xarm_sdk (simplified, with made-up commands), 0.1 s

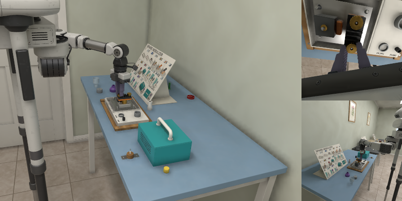R 578 64 948, 0 0 -100, 19 -98 0, 22. Base. Camera 13 -1093 1490, 50 76 -41, 85 -52 7
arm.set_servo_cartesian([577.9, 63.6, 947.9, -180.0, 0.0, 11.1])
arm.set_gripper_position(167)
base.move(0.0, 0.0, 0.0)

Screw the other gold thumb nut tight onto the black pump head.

arm.set_servo_cartesian([578.3, 62.8, 947.9, -180.0, -0.1, 10.8])
arm.set_gripper_position(283)
base.move(0.2, -0.2, 0.0)
